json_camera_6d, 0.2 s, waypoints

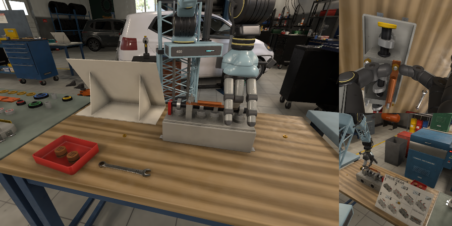R 204 -28 550, 0 87 49, -11 48 -87, 12, tips 0 -19 157, 30 116 164, 0 16 160, -30 117 164. Base. Camera 394, 0 -88 -47
{"arm": {"position": [0.204, -0.028, 0.550], "rotation": [0.994, 0.057, -0.095, -0.110, 0.482, -0.869], "gripper": 0.012, "thumb": [0.000, -0.019, 0.157], "index": [0.030, 0.116, 0.164], "middle": [0.000, 0.016, 0.160], "ring": [-0.030, 0.117, 0.164]}, "base": [0.000, 0.000, 0.000]}

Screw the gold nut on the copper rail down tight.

{"arm": {"position": [0.203, -0.028, 0.550], "rotation": [0.955, -0.133, 0.264, 0.295, 0.464, -0.835], "gripper": 0.013, "thumb": [0.000, -0.019, 0.157], "index": [0.030, 0.123, 0.158], "middle": [0.000, 0.017, 0.160], "ring": [-0.030, 0.122, 0.159]}, "base": [0.000, 0.000, 0.000]}
